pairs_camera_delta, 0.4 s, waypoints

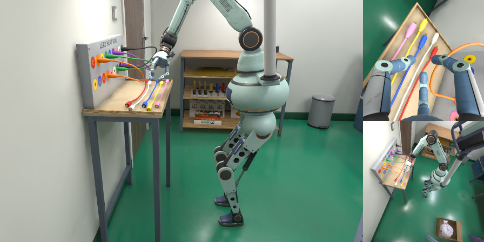R -138 -226 1422, -28 87 -40, -93 -36 -12, 36, tips 0 -26 146, 23 13 147, -22 13 147. Base. Camera 1245, 1 -93 -36

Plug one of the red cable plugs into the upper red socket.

position x=+7 y=+6 z=-27 rotation rx=-0.7 ry=+1.6 rz=+0.1 grip=-4 thumb thumb_x=+0 thumb_y=+3 thumb_z=-1 index index_x=-4 index_y=-3 index_z=-1 middle middle_x=+4 middle_y=-3 middle_z=-1 | base forward=+0 left=+0 turn_left=+0.0
